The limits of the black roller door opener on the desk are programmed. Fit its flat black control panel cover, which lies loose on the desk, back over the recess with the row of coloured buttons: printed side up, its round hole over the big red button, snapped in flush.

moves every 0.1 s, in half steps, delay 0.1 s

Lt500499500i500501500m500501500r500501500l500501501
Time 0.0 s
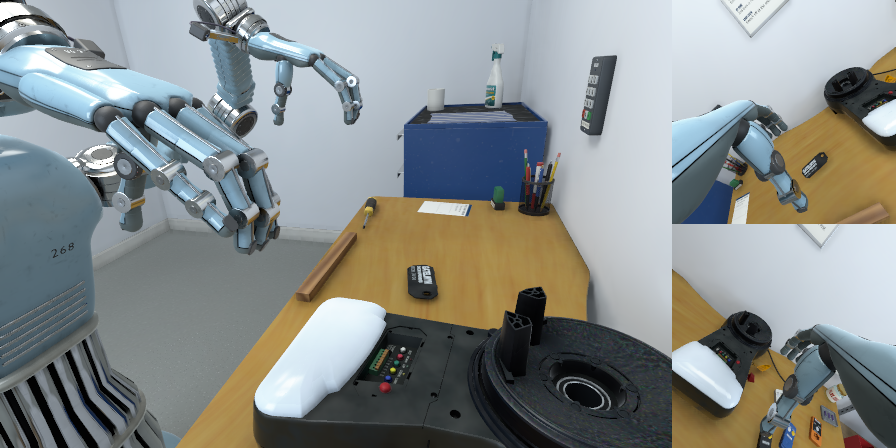C522 R469526322500600500595500469108t516523626i525655627m507655627r489656622l472656603e394507273 L489516417500600500405500531108t516477626i525345627m506345627r489344622l472344603e435519483

L509508499t500492502i500512500m500512500r500512500l500507503
L524524500499498498500t500490502l500509503
L545544499499496498500t500489500i500512500m500512500r500512500l500511501
L561560497501494497500t500489499i500512500m500512500r500512500l500511499
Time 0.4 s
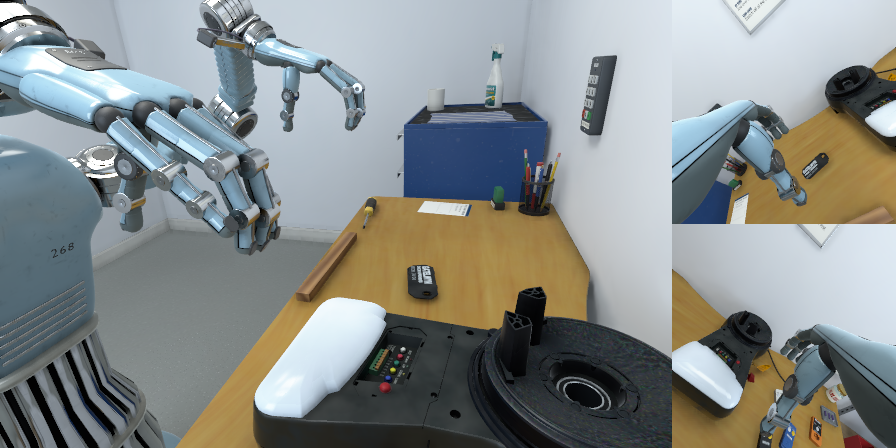C522 R469526322500600500595500469108t516523626i525655627m507655627r489656622l472656603e394507273 L493520417500600499405500530097t516469628i525356627m506356627r489355622l472353607e435520484

L571572498499494496500t500490499i500505500m500505500r500505500l500504499
L571576498499494496500t500492499i500505500m500505500r500505500l500504500
R498498501 L569576499499494496500t500493499i500503500m500503500r500503500l500502500
L568578497499494496500t500502500i500505500m500504500l500503500
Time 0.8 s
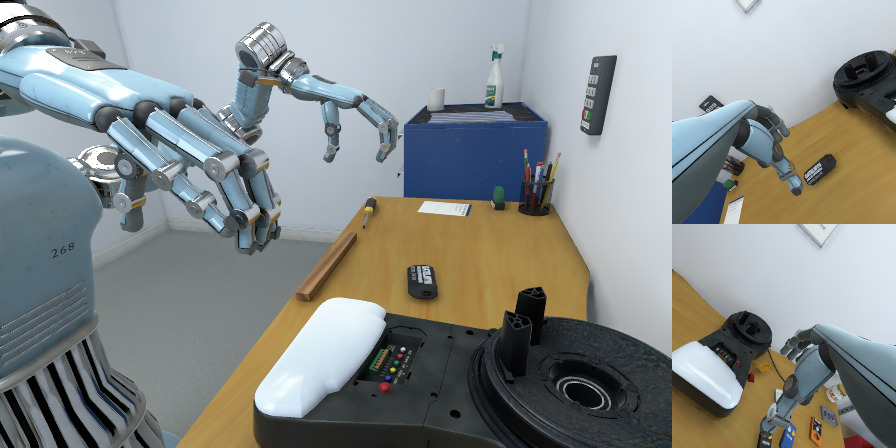C522 R469526322500600500595500469108t516523626i525655627m507655627r489656622l472656603e394507273 L508536416502600500403502526077t516458628i525364627m506364627r489364622l472361606e437527484

L565582497498494494500t500495501i500508501m500505500
L563584496498494494500t500496500i500502500m500501500
L559586498499494496500t500490500i500504500m500502500
L557588498499494496500t500500499i500496499m500498500
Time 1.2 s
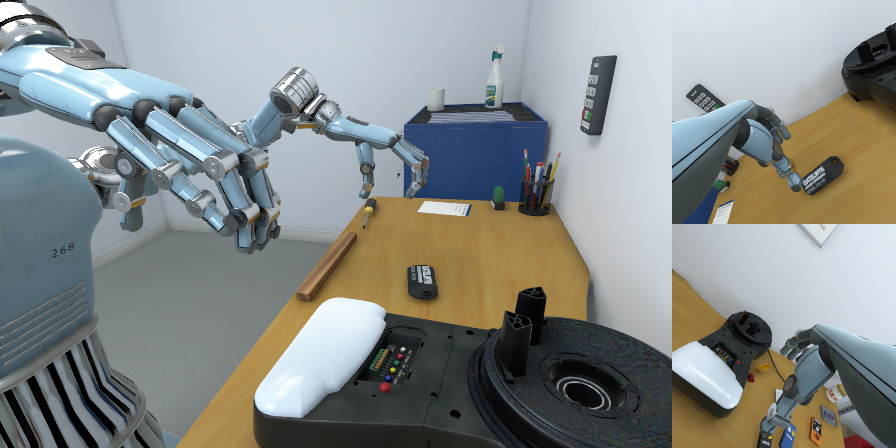C522 R469526322500600500595500469108t516523626i525655627m507655627r489656622l472656603e394507273 L522553416505600499402505522068t516454628i525371628m506368627r489366622l472363606e441537482

L549592498499494496500
L544594497499494496500t500504500i500496500
L535592498498494494500
L525586498499494496500e500542493
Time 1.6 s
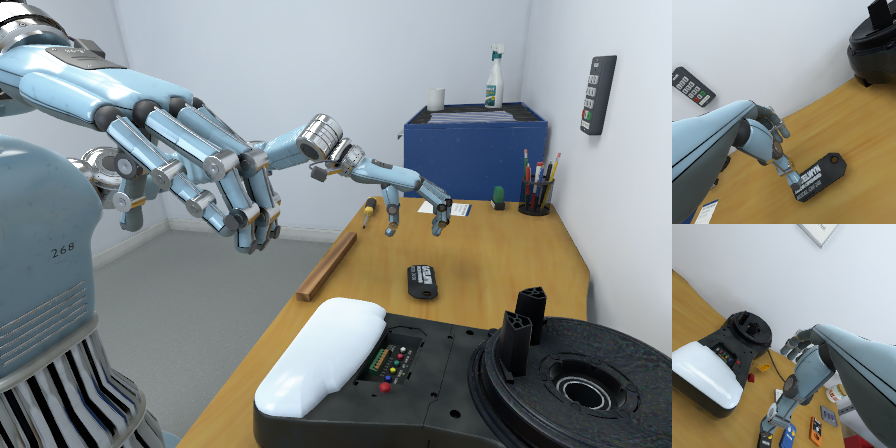C522 R469526322500600500595500469108t516523626i525655627m507655627r489656622l472656603e394507273 L533573415507600499402507517070t516454628i525367627m506367627r489366622l472363606e443547479

L514572500
L507554500499496498500
L502532499
L500514500
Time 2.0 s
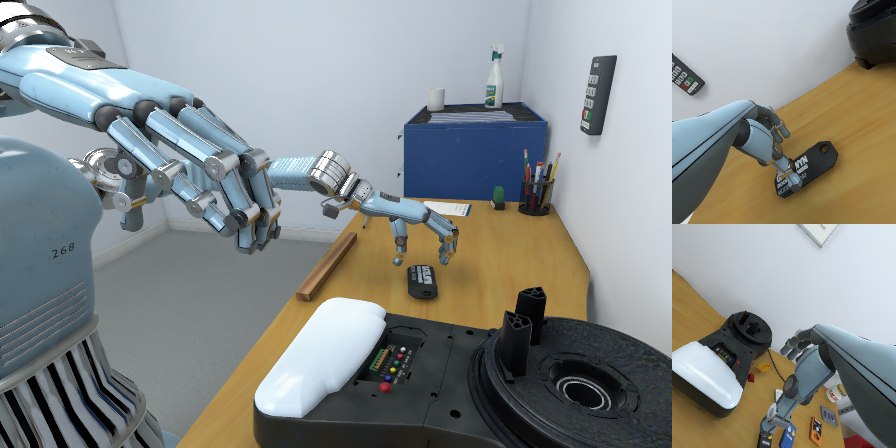C522 R469526322500600500595500469108t516523626i525655627m507655627r489656622l472656603e394507273 L536588415509600499401509514071t516455628i525367627m506367627r489366622l472363606e443555477

hold
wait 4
L497496499
hold
L500498500
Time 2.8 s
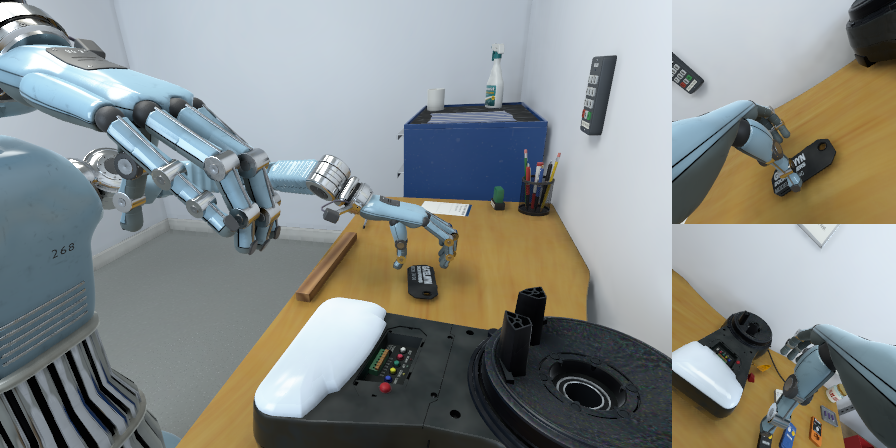C522 R469526322500600500595500469108t516523626i525655627m507655627r489656622l472656603e394507273 L536589415509600499401509514071t516455628i525367627m506367627r489366622l472363606e443556477

hold
hold
L503512501499500498500
L506526501
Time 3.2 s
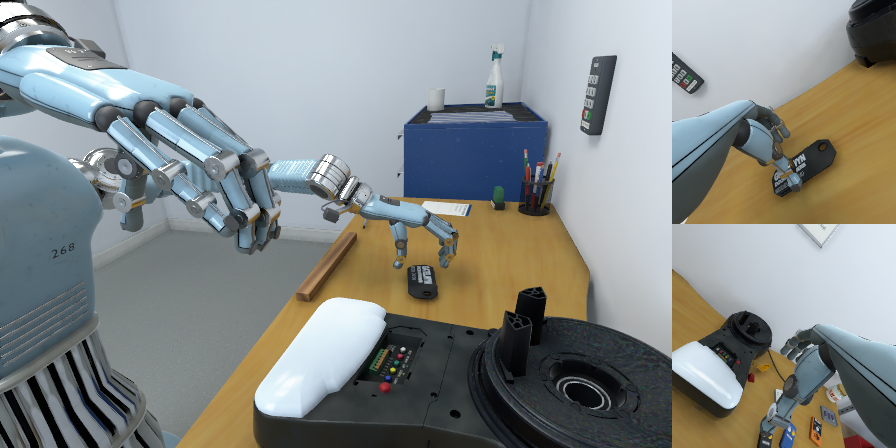C522 R469526322500600500595500469108t516523626i525655627m507655627r489656622l472656603e394508273 L536589415509600499401509514071t516455628i525367627m506367627r489366622l472363606e443556477

L504538499
L502538499502500499500
L500530500
L498522501
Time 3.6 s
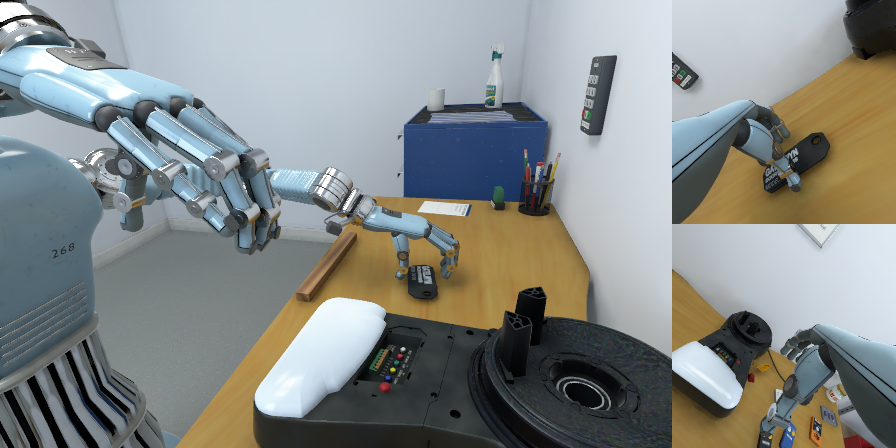C522 R469526322500600500595500469108t516523626i525655627m507655627r489656622l472656603e394508273 L537596415510600499401510514071t516455628i525367627m506367627r489366622l472363606e443560476

L498512501
hold
hold
Lt500494500i500506500m500506500r500506500l500506500
